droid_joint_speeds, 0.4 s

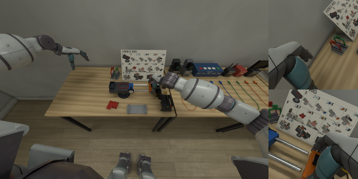R joints 54 47 -71 116 31 -61 66, 595 -70 97, -2 20 -98, 99 16 1, 84, tips 21 1 155, 33 106 155, 9 106 154. L joints 87 79 -92 90 99 -42 -19, 658 555 228, 1 1 -100, -91 42 -1, 119, tips 21 14 152, 30 -130 154, 6 -130 154. Torso joints 568. Base. Head 8 54. Camera 100 10 718, 58 8 -81, 14 -99 0

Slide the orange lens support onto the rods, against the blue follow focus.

[-0.01, -0.04, 0.00, -0.01, -0.02, -0.03, 0.01, 0.42, 0.000, 0.000, 0.000, 0.000, 0.000, 0.000, 0.000, 0.000, 0.000, 0.00, 0.00, 0.00, 0.01, 0.00, 0.00, 0.01, 0.00, 0.000, 0.000, 0.000, 0.000, 0.000, 0.000, 0.000, 0.000, 0.000, 0.000, 0.000, 0.000, 0.000, 0.00, 0.00]
